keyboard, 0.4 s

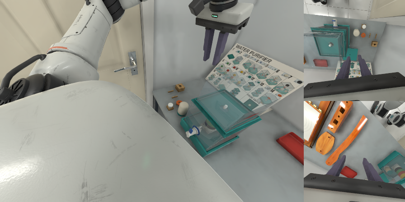R 497 310 -88, 13 98 17, -79 0 62, 67. L 226 208 396, 26 96 13, -56 4 83, 30. Base. Head 54 49. Camera 569, 0 75 66, 100 0 0

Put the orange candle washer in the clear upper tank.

L> a16 f82 w27 k4 q6 j5 z15
